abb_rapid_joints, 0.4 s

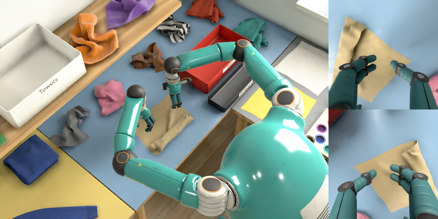R joints 104 52 -69 89 -91 90 92, 553 -120 54, -4 3 -100, -84 53 5, 30, tips 0 -24 145, 12 24 146, -12 23 147. L joints 105 43 -67 80 -94 92 83, 572 70 56, -2 -2 -100, 92 39 -3, 31, tips 0 24 145, 12 -23 147, -12 -23 147. Torso joints 364. Base. Camera -197 725 1614, 40 -41 -82, -76 -65 -4
T_ROB_R: MoveAbsJ [103.9,52.3,-68.9,89.1,-90.9,89.5,91.9], vmax, fine, tool0;
T_ROB_R: g_MoveTo 30.0;
T_ROB_R: Set_thumb [0.0,-23.9,145.1];
T_ROB_R: Set_index [11.5,23.5,146.4];
T_ROB_R: Set_middle [-11.5,23.1,146.6];
T_ROB_L: MoveAbsJ [105.4,42.6,-66.9,80.1,-94.4,92.1,82.8], vmax, fine, tool0;
T_ROB_L: g_MoveTo 30.7;
T_ROB_L: Set_thumb [0.0,24.4,145.0];
T_ROB_L: Set_index [11.5,-23.4,146.8];
T_ROB_L: Set_middle [-11.5,-23.5,146.9];
Set_torso [364.2];
Set_base [0.0,0.0,0.0];

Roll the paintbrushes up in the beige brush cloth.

T_ROB_R: MoveAbsJ [103.7,50.1,-69.2,78.5,-91.7,88.7,97.1], vmax, fine, tool0;
T_ROB_R: g_MoveTo 27.4;
T_ROB_R: Set_thumb [0.0,-22.6,145.6];
T_ROB_R: Set_index [11.5,21.8,146.4];
T_ROB_R: Set_middle [-11.5,21.7,146.6];
T_ROB_L: MoveAbsJ [106.7,37.6,-67.5,65.0,-95.7,90.6,81.2], vmax, fine, tool0;
T_ROB_L: g_MoveTo 27.9;
T_ROB_L: Set_thumb [0.0,22.5,145.0];
T_ROB_L: Set_index [11.5,-21.8,146.3];
T_ROB_L: Set_middle [-11.5,-21.9,146.3];
Set_base [-0.2,-0.1,0.0];
